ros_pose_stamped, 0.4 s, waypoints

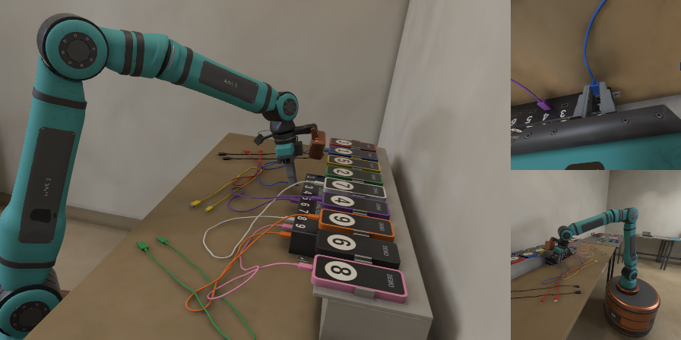R 709 303 40, 28 -8 -96, 26 97 -1, 15. Camera 494 -807 513, 8 92 -37, 99 -5 10
pose: {position: {x: 0.7088, y: 0.3028, z: 0.0404}, orientation: {x: 0.128, y: 0.981, z: -0.022, w: 0.148}}
gripper: {position: 0.0150}

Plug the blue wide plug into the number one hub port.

pose: {position: {x: 0.7197, y: 0.3002, z: 0.0398}, orientation: {x: 0.128, y: 0.981, z: -0.022, w: 0.148}}
gripper: {position: 0.0004}
